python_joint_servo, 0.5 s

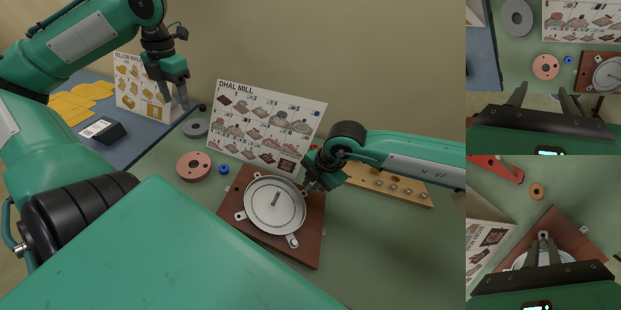R joints 98 23 -101 114 -87 80 -60, 467 -25 92, 0 0 -100, -50 -87 0, 18. L joints 151 82 -119 126 115 -110 46, 367 409 303, 0 0 -100, 0 -100 0, 65. Torso joints 561. Base. Camera 118 46 547, 54 36 -76, 56 -83 0
right.servo_j([1.708, 0.405, -1.769, 1.993, -1.521, 1.391, -1.050])
right.gripper.move(0.018)
left.servo_j([2.633, 1.438, -2.085, 2.206, 2.005, -1.924, 0.811])
left.gripper.move(0.065)
torso.move(0.561)
base.move(0.000, 0.000, 0.000)

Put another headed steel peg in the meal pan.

right.servo_j([1.694, 0.404, -1.779, 1.991, -1.538, 1.380, -1.049])
right.gripper.move(0.000)
base.move(0.000, 0.000, 0.001)
